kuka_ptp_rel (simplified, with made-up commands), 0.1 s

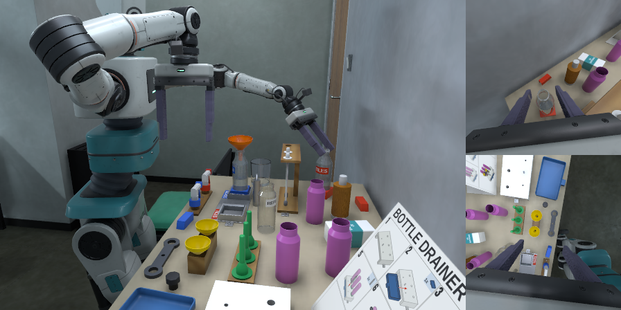R joints 151 72 -118 134 -57 104 -16, 267 -301 304, -2 -7 -100, -97 23 0, 103. L joints 93 16 -105 58 -77 34 -4, 722 7 172, 52 -48 -71, -68 -73 0, 63. Torso joints 395. Base. Camera 337 -1082 483, 5 96 -28, 100 -6 -1

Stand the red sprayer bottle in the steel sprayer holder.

L: GRIP(25.2)
